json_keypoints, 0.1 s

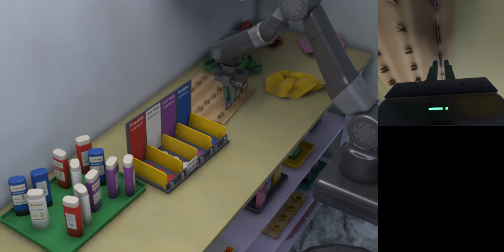R 605 -80 47, -1 0 -100, -100 -9 1, 16. Base. Camera -291 1509 1212, 46 -68 -58, -83 -56 0
{"arm": {"points": [605.4, -80.2, 167.4, 622.6, -78.6, 47.3, 587.0, -81.8, 47.5]}, "base": [0.0, 0.0, 0.000]}

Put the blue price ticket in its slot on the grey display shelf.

{"arm": {"points": [604.9, -80.1, 167.6, 615.0, -78.7, 47.6, 595.1, -80.5, 47.6]}, "base": [0.0, 0.1, 0.000]}
